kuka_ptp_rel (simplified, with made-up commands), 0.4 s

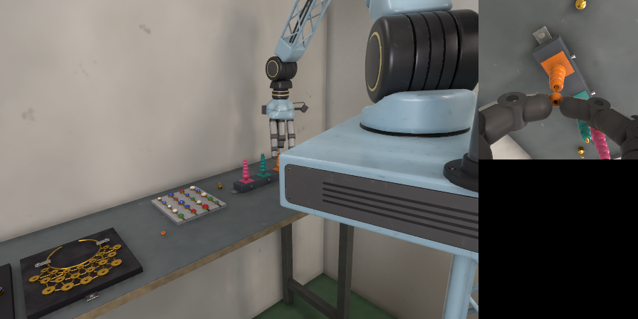R joints 59 45 27 109 -30 32 -146, 570 -382 124, 6 3 -100, -67 74 -2, 6, tips 0 -18 158, 30 95 177, 0 12 160, -30 94 176. Torso joints 610. Base. Camera -55 582 457, 62 -72 -31, -77 -63 -7

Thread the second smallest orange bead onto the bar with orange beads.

PTP_REL {A1 -0.76, A2 1.40, A3 -0.98, A4 -0.16, A5 -0.84, A6 -1.33, A7 0.67}
GRIP(0.0)
